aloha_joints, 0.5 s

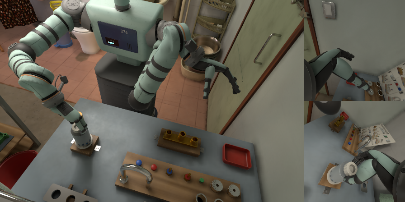R joints 80 32 -49 88 103 -84 13, 540 33 146, 0 -1 -100, 25 97 -1, 46, tips 13 10 104, 18 68 105, 3 68 105. L joints 70 2 34 138 -34 -125 92, 391 458 355, 65 47 -60, 56 -83 -5, 81, tips 13 10 103, 18 -89 104, 3 -89 105. Torso joints 181. Base. Camera 788 353 689, -65 -15 -75, -32 94 9
[1.216, 0.034, 0.587, 2.411, -0.596, -2.185, 1.602, 1.00, 0.013, 0.010, 0.103, 0.018, -0.089, 0.104, 0.003, -0.089, 0.105, 1.388, 0.559, -0.858, 1.528, 1.795, -1.459, 0.218, 0.57, 0.013, 0.010, 0.104, 0.018, 0.068, 0.105, 0.003, 0.068, 0.105, 0.181, 0.000, 0.000, 0.000]

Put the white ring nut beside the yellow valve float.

[1.213, 0.033, 0.587, 2.410, -0.595, -2.182, 1.604, 1.00, 0.013, 0.010, 0.103, 0.018, -0.089, 0.104, 0.003, -0.089, 0.105, 1.511, 0.540, -1.078, 1.747, 1.380, -1.813, 1.756, 0.57, 0.012, 0.010, 0.104, 0.017, 0.069, 0.105, 0.003, 0.068, 0.105, 0.182, 0.000, 0.000, 0.000]
